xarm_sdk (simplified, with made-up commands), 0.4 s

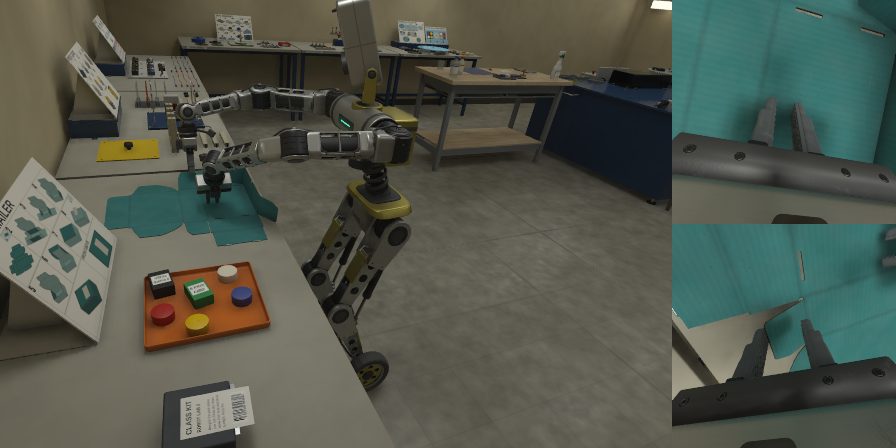R 583 -297 58, 1 25 -97, 2 97 25, 41. L 536 -119 18, 0 -51 -86, -100 1 -1, 19. Base. Camera 704 1223 708, -38 -78 -50, -92 39 9
right.set_servo_cartesian([583.0, -296.8, 58.1, 165.4, 0.4, 179.0])
right.set_gripper_position(318)
left.set_servo_cartesian([536.2, -119.0, 18.0, -179.6, -30.5, -90.6])
left.set_gripper_position(149)
base.move(0.0, 0.0, 0.0)

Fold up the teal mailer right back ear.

right.set_servo_cartesian([584.8, -251.3, 84.2, 154.8, 0.1, 179.0])
right.set_gripper_position(309)
left.set_servo_cartesian([534.2, -118.2, 5.1, -180.0, -30.0, -90.9])
left.set_gripper_position(155)
base.move(0.1, 0.1, 0.0)
